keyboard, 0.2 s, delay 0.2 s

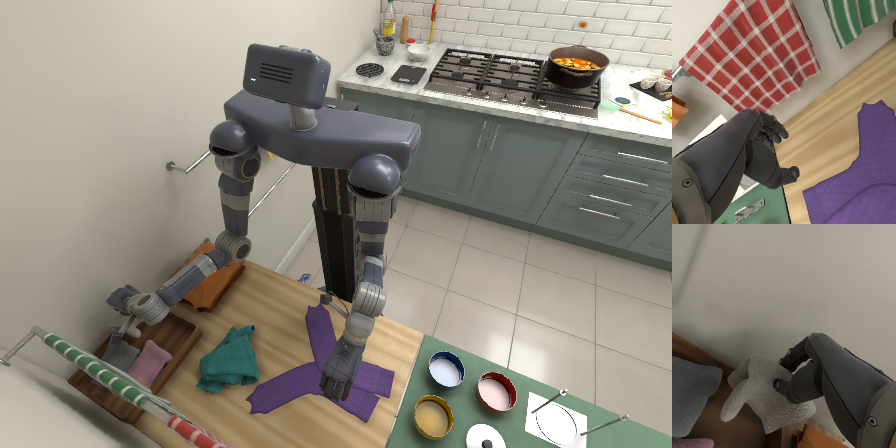R -741 964 518, -40 89 20, -80 -45 39, 6, tips 15 34 124, 22 55 126, 5 56 127, -13 49 122, -28 49 110. L -54 896 272, -10 98 -15, 50 18 85, 47, tips 15 -16 125, 21 -78 125, 4 -78 125, -13 -78 122, -28 -80 109. Base. Camera 1899, -4 75 66, 100 6 0

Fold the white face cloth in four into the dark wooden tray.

R> a6 f12 w3 x6 L> x1
